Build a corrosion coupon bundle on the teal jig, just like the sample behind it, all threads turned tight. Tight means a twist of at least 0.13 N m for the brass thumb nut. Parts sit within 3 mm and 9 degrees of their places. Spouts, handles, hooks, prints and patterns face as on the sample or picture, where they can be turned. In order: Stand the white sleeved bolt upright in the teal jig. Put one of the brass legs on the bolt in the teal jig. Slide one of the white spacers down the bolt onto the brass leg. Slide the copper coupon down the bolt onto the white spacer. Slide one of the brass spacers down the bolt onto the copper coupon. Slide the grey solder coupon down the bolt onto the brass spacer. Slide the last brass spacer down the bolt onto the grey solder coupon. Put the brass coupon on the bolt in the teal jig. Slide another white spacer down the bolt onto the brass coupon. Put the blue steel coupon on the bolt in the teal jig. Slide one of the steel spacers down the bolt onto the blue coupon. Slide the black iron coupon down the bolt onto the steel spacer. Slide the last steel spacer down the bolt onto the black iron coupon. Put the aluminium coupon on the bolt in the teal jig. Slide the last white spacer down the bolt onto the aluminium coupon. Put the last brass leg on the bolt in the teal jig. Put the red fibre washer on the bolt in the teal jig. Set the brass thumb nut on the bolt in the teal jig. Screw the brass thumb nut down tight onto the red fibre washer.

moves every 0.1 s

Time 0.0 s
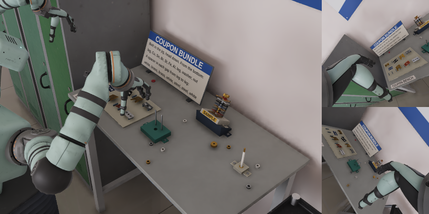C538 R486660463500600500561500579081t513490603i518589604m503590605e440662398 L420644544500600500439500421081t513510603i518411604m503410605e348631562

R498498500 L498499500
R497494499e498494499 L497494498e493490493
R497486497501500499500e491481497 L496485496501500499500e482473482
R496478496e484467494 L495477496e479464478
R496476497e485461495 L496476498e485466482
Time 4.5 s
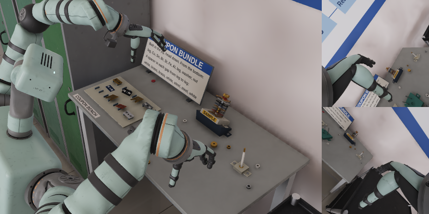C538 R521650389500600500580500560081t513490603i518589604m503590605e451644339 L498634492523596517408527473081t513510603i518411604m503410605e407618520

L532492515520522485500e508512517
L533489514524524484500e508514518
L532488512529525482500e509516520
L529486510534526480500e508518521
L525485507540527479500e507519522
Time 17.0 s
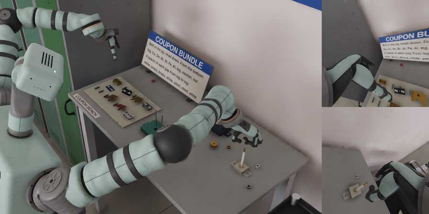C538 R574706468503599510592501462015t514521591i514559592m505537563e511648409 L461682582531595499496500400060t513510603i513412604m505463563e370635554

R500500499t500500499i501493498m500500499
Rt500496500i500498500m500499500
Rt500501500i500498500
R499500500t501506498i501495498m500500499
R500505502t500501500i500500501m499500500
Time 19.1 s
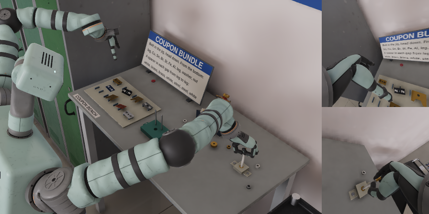C538 R575719469504599509592499462001t515529591i515548592m505536563e513654411 L461682582531595499496500400060t513510603i513412604m505463563e370635554

Rt500502500i501494500
Rt500499499i500499499
Rt500502498i500497498m500500499
Rt501503498m500500497
Rt501505498i501496498
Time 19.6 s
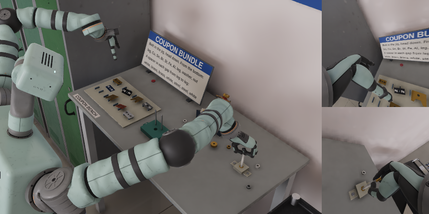C538 R575719469504599509592499462000t514529590i516545592m505537562e513654411 L461682582531595499496500400060t513510603i513412604m505463563e370635554

Rm500500497
Rm500500497
hold
Ri500496498m500500497
R499497499
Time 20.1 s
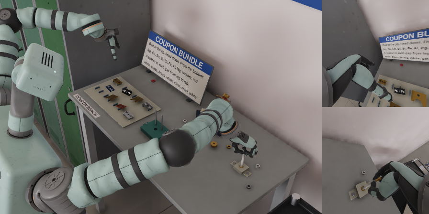C538 R575719469504599509592499462000t515529590i516545592m505537557e513654411 L461682582531595499496500400060t513510603i513412604m505463563e370635554

R499493499
R499488499500499500500m500501498
R499484499
R490484502500496498500
R475486506499491496500
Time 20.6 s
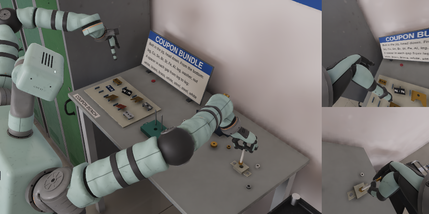C538 R573713470505599509594498465000t515529590i516545592m505538554e512651410 L461682582531595499496500400060t513510603i513412604m505463563e370635554

R462489510498487495500
R453493512498486494500
R450495513499486494500
R449496514499485494500
R449497514499485494500
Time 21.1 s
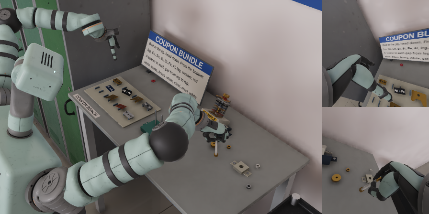C538 R549710477515598509599486491000t515529590i516545592m505538554e508642405 L461682582531595499496500400060t513510603i513412604m505463563e370635554

R449497514500485494500
R449497514500485494500
R448497513500485494500
R448497513501485494500
R449497514501485494500
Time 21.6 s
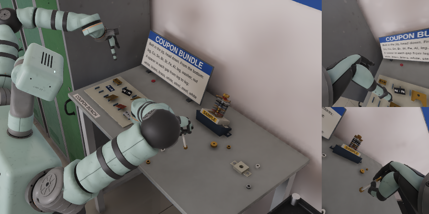C538 R522709485524596515595473518000t515529590i516545592m505538554e503636410 L461682582531595499496500400060t513510603i513412604m505463563e371635554

R452499517501485494500
R456500521502485494500
R463502528503484494500
R471505535503484494500
R480507538503485495500
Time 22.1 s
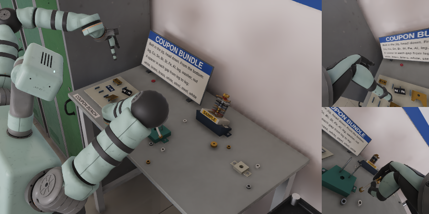C538 R500710499530592526582461543000t515529590i516545592m505538554e497634426 L460682582531595499496500400060t513510603i513412604m505463563e371635554

R489506536503487496500
R495505529503490497500
R497503521503493498500
R498501512502496499500
R500500504
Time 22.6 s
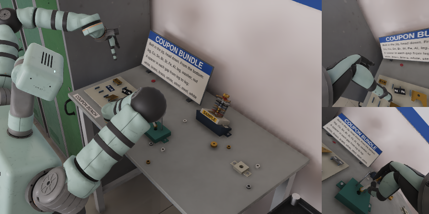C538 R496713514530589535571455554000t515529590i516545592m505538554e496639435 L461682582531595499496500400060t513510603i513412604m505463563e371635554

R500499500
hold
hold
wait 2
R501498498
hold
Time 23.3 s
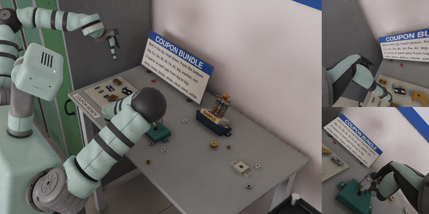C538 R497713515530589535571455554000t515529590i516545592m505538554e496639435 L461682582531595499496500400060t513510603i513412604m505463563e371635554

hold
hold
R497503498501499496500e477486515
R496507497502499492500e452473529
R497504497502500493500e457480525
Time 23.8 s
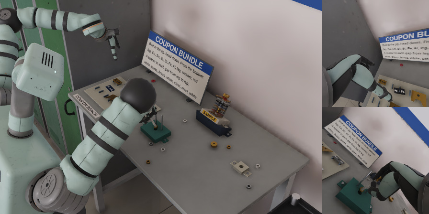C538 R496715514534586537568450554000t515529590i516545592m505538554e486633441 L461682582531595499496500400060t513510603i513412604m505463563e371635553

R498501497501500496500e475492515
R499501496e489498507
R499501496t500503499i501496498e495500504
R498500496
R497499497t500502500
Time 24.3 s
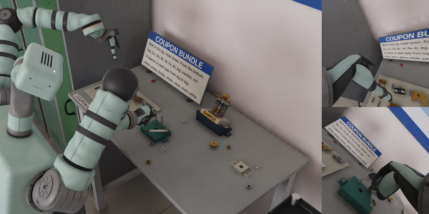C538 R495716513537585538566447554000t515532589i516542590m505538554e478630445 L461682582531595499496500400060t513510603i513412604m505463563e371635553

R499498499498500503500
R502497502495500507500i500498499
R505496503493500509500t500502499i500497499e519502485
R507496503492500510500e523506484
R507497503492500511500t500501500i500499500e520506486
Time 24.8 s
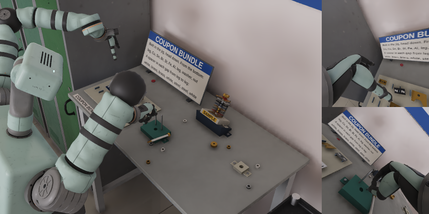C538 R497716514526592529572462558000t515532589i516542591m505538554e485630439 L461682582531595499496500400060t513510603i513412604m505463563e371635553

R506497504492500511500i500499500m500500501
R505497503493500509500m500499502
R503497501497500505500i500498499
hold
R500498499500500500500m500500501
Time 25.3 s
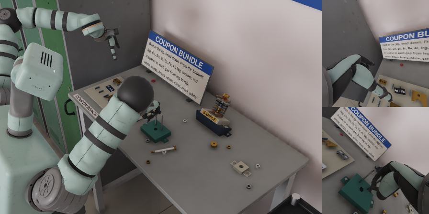C538 R498715516514597520576477561000t515532590i516542591m505537556e488631436 L460682582531595499496500400060t513510603i513412604m505463563e371635554

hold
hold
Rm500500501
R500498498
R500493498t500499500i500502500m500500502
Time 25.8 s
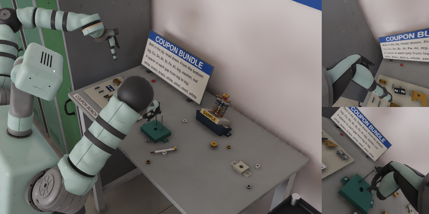C538 R499715516514597520576477561000t515532590i516542591m506536557e488631436 L461682582531595499496500400060t513510603i513412604m505463563e371635554

R500487499500499500500t500495500i499509500e505500494
R500482498498496499500t499492502i498513501m500500502e510501488
R503482495496492499500t499492501m500500502e512502484
R507488491493488498500e515505482
R511495487492485497500m500500503
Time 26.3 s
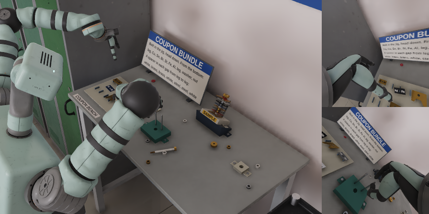C538 R500708514514598515568480571009t514524591i514554592m506536560e493631428 L460682582531595499496500400060t513510603i513412604m505463563e371635554

R513500484492484496500
R513502483493484495500e514507481
R512504484493484495500e516511482
R512506484493485495500i500500499e513509485
R512507485493485494500
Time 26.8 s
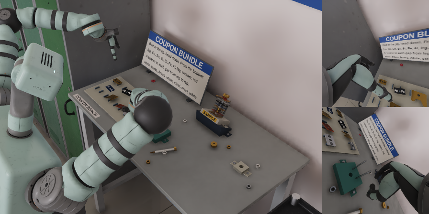C538 R507711506520598506542486590010t514523591i514555592m506536562e500634417 L461682582531595499496500400060t513510603i513412604m505463563e370635554

R511509486493484494500e510509489
R509511487494484493500e513514489
R509512487495484493500
R509512488495484493500
R508514488496484493500
